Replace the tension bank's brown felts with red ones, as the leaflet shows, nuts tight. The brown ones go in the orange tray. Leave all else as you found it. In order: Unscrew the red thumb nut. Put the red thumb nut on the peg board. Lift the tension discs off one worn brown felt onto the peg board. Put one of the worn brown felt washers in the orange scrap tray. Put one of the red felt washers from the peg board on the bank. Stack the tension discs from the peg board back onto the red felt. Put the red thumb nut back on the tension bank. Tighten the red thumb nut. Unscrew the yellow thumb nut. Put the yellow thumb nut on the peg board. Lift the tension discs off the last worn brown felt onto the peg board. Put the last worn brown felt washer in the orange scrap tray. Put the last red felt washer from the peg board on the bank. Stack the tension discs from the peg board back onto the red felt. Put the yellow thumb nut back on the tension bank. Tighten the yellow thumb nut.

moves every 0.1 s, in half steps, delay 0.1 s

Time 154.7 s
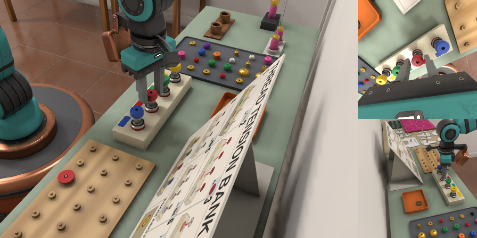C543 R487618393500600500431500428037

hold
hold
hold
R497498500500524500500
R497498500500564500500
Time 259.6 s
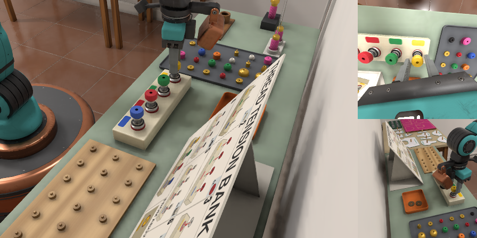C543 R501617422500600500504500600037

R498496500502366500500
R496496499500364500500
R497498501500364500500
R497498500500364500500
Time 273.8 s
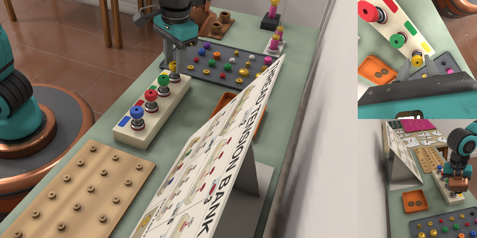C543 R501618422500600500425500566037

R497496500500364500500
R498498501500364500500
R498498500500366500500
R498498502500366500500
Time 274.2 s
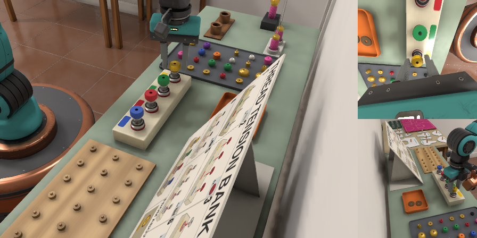C543 R501617422500600500400500502037

R498496500500366500500
R497496501500368500500
R497496501500400500500
R497498500500444500500
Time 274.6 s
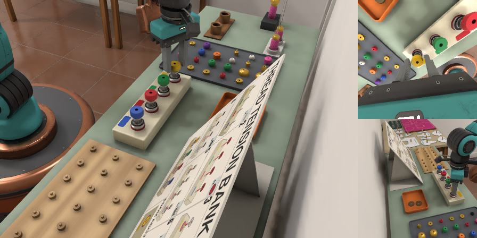C543 R501617422500600500428500431037

hold
R497498499500496500485
hold
hold
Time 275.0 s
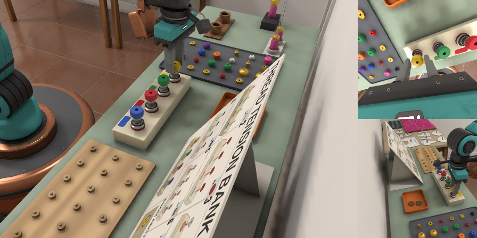C543 R501618422500600500447500415028

hold
R497498499500504500493
R497498499500536500504
R497498499500580500500
R497498499500616500500
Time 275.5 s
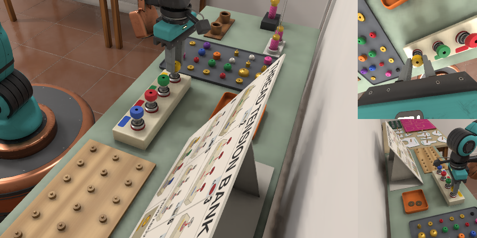C543 R501618422500600500440500420028

R497498500500632500500
R497498500500634500500
R497498501500634500500
R498498499500634500500
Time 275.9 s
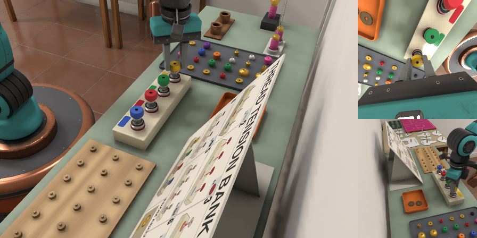C543 R501618422500600500401500483028

R496498500500636500500
R496498501500636500500
R496498499500636500500
R497498499500634500500
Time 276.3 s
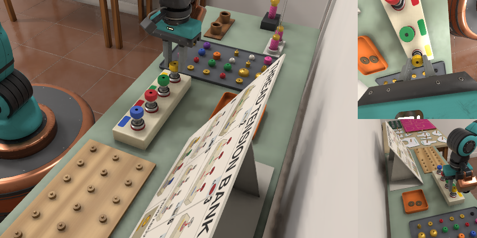C543 R501618422500600500419500559028

R497498500500634500500
R497498500500636500500
R496498500500636500500
R496498499500636500500
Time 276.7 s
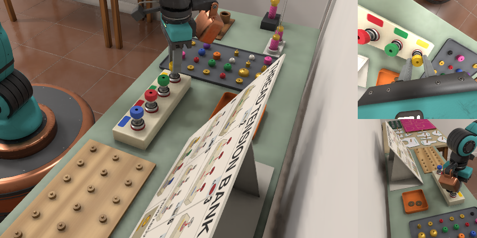C543 R501618422500600500486500599028

R496498500500634500500
R496498501500634500500
R496498501500634500500
R496498500500636500500
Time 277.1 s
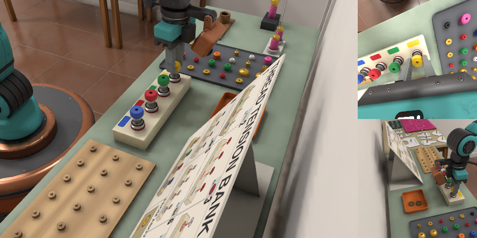C543 R501618422500600500568500573028

R497498500500636500500
R497498500500636500500
R497498501500634500500
R496498501500634500500
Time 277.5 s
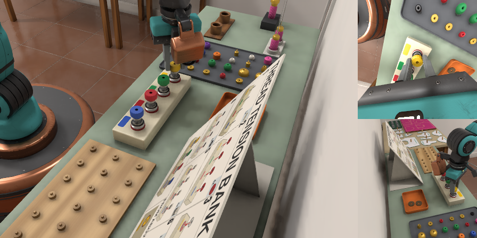C543 R501618422500600500599500512028

R496498500500636500500
R496498501500636500500
R498498501500632500500
R497498499500598500500
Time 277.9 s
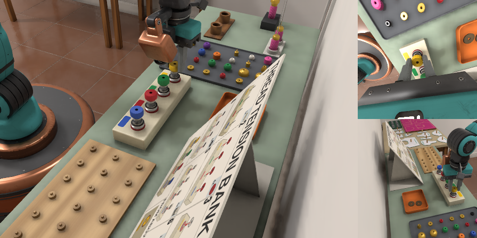C543 R501618422500600500578500438028

R497498500500556500500
hold
hold
hold
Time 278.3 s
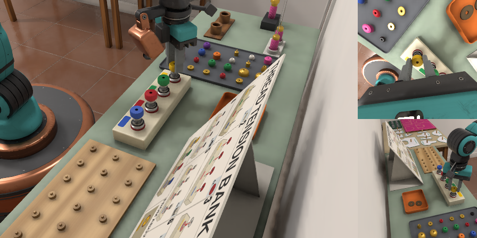C543 R501618422500600500553500415028

R497498501500500500515
R497498501500500500509
hold
hold
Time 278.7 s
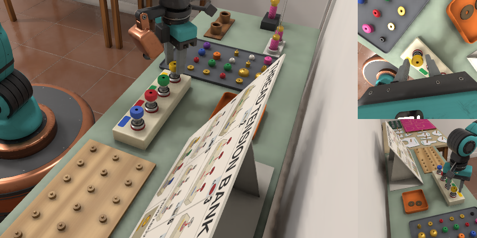C543 R501618422500600500553500415037

R497496501500498500500
R497496501500464500500
R497496501500420500500
R498498499500384500500
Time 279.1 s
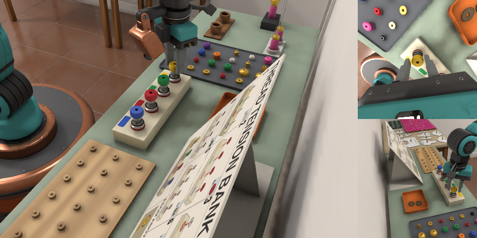C543 R501618422500600500567500425037

R499498499500370500500
R497498500500366500500
R497496499500364500500
R496496501500364500500
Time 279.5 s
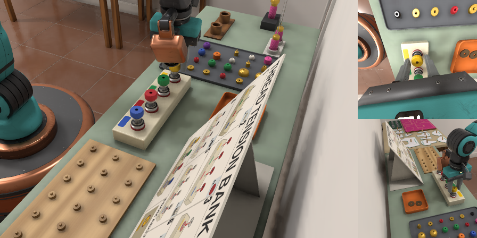C543 R501618422500600500599500483037

R498496500500364500500
R498498502500366498500
R498498499501366498500
R497498501501366498500
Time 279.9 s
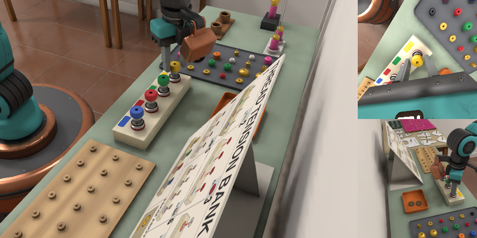C543 R501618422500600500581500559037

R497496500500364500500
R497498500500364500500
R497496499500366500500
R498498499500366500500
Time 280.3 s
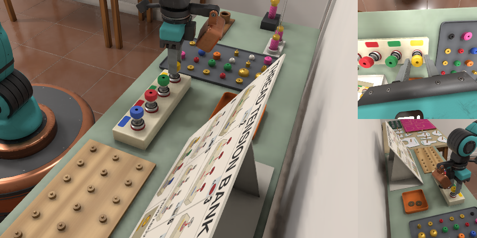C543 R501618422500600499514501599037

R498498500502366500500
R498498500502364500500
R497498501502364501500
R497496501500364500500
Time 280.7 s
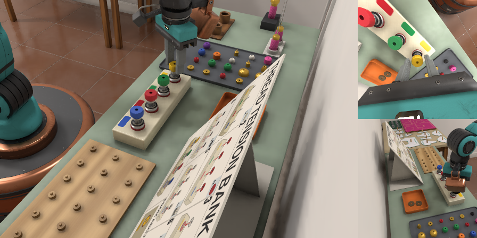C543 R501618422500600500439500579037

R497496500500366500500
R497496500500366500500
R497498499500366500500
R498498500500366500500
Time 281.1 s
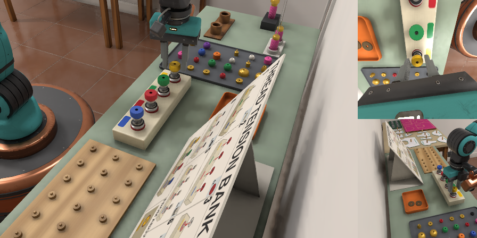C543 R501618422500600500400500503037

R498498500500364500500
R498498500500364500500
R498498499500368500500
R497498501500402500500
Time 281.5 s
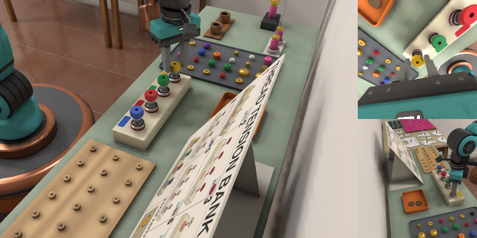C543 R501618422500600500422500438037

R497496500500444500500
hold
R497496499500496500463
hold
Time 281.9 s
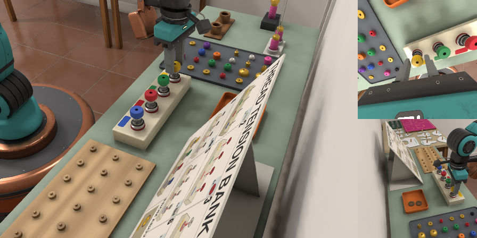C543 R501618422500600500448500415031

hold
hold
R497498499500504500500
R497498499500536500500
R497498499500576500500
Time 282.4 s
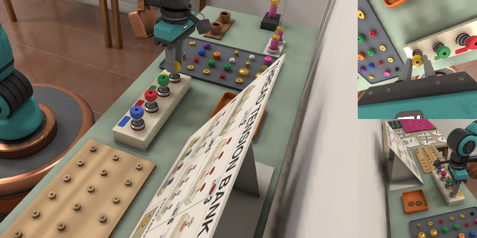C543 R501618422500600500444500417028

R497498499500612500500
R497498500500626500500
R497498500500630500500
R497498501500630500500
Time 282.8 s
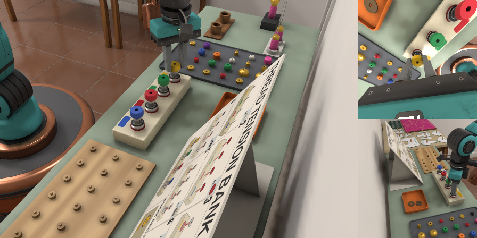C543 R501618422500600500404500471028

R498498501500630500500
R498498500500630500500
R496498500500630500500
R498498501500630500500
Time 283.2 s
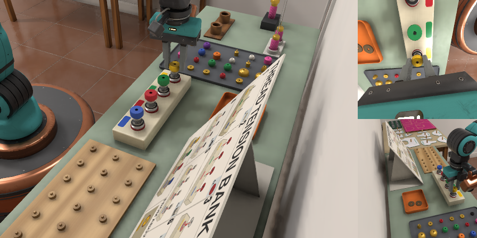C543 R501618422500600500411500546028

R497498499500630500500
R497498500500630500500
R497498500500630500500
R497498501500630500500
